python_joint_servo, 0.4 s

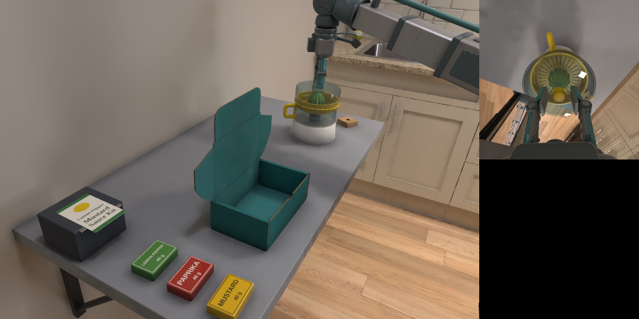R joints 14 103 113 98 0 -103 -41, 683 -157 1067, 0 0 -100, 45 -89 0, 40. Torso joints 650. Base. Camera 333 935 1408, 43 -76 -49, -86 -51 2
arm.servo_j([0.244, 1.803, 0.113, 0.098, 0.002, -1.805, -0.715])
arm.gripper.move(0.040)
torso.move(0.650)
base.move(0.000, 0.000, 0.000)

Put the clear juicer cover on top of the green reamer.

arm.servo_j([0.244, 1.863, 0.115, 0.100, 0.002, -1.865, -0.715])
arm.gripper.move(0.080)
